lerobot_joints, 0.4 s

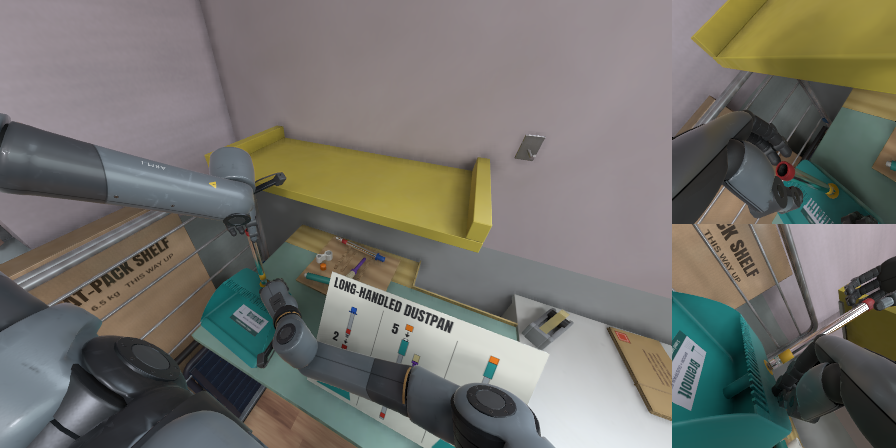R joints 57 -12 -99 58 -36 -38 90, 404 390 917, 54 36 -76, 25 79 56, 0, tips 14 48 120, 24 52 125, 6 54 126, -13 47 121. L joints 20 133 -35 136 80 -62 110, 424 463 1116, -3 -10 -99, -38 -92 10, 38, tips 16 -19 124, 26 -74 125, 6 -74 124, -15 -74 121. Torso joints 738. Head 29 38. Camera 123 39 1506, 69 38 -61, 48 -88 0
{"right_j1.pos": 56.7, "right_j2.pos": -12.3, "right_j3.pos": -98.9, "right_j4.pos": 58.4, "right_j5.pos": -35.8, "right_j6.pos": -38.1, "right_j7.pos": 90.0, "right_grip.pos": 0, "right_thumb_x.pos": 14.0, "right_thumb_y.pos": 47.6, "right_thumb_z.pos": 120.2, "right_index_x.pos": 23.9, "right_index_y.pos": 51.8, "right_index_z.pos": 125.3, "right_middle_x.pos": 5.6, "right_middle_y.pos": 53.9, "right_middle_z.pos": 126.0, "right_ring_x.pos": -12.6, "right_ring_y.pos": 47.4, "right_ring_z.pos": 121.2, "left_j1.pos": 19.9, "left_j2.pos": 132.9, "left_j3.pos": -34.9, "left_j4.pos": 136.2, "left_j5.pos": 80.3, "left_j6.pos": -61.7, "left_j7.pos": 110.1, "left_grip.pos": 40, "left_thumb_x.pos": 16.3, "left_thumb_y.pos": -19.2, "left_thumb_z.pos": 123.8, "left_index_x.pos": 26.0, "left_index_y.pos": -74.0, "left_index_z.pos": 124.6, "left_middle_x.pos": 5.6, "left_middle_y.pos": -74.2, "left_middle_z.pos": 124.3, "left_ring_x.pos": -15.0, "left_ring_y.pos": -74.1, "left_ring_z.pos": 120.6, "t1.pos": 737.8, "pan.pos": 28.9, "tilt.pos": 38.0}

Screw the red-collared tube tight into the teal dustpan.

{"right_j1.pos": 56.4, "right_j2.pos": -13.1, "right_j3.pos": -99.5, "right_j4.pos": 56.1, "right_j5.pos": -35.8, "right_j6.pos": -36.8, "right_j7.pos": 90.7, "right_grip.pos": 0, "right_thumb_x.pos": 17.5, "right_thumb_y.pos": 45.8, "right_thumb_z.pos": 121.4, "right_index_x.pos": 22.9, "right_index_y.pos": 45.1, "right_index_z.pos": 122.4, "right_middle_x.pos": 5.6, "right_middle_y.pos": 47.3, "right_middle_z.pos": 123.0, "right_ring_x.pos": -13.0, "right_ring_y.pos": 47.3, "right_ring_z.pos": 121.2, "left_j1.pos": 19.3, "left_j2.pos": 131.6, "left_j3.pos": -34.0, "left_j4.pos": 135.2, "left_j5.pos": 80.8, "left_j6.pos": -63.0, "left_j7.pos": 109.8, "left_grip.pos": 26, "left_thumb_x.pos": 16.4, "left_thumb_y.pos": -27.5, "left_thumb_z.pos": 123.8, "left_index_x.pos": 25.8, "left_index_y.pos": -66.6, "left_index_z.pos": 124.6, "left_middle_x.pos": 5.6, "left_middle_y.pos": -68.3, "left_middle_z.pos": 124.3, "left_ring_x.pos": -14.8, "left_ring_y.pos": -68.2, "left_ring_z.pos": 120.6, "t1.pos": 737.0, "pan.pos": 28.9, "tilt.pos": 38.0}
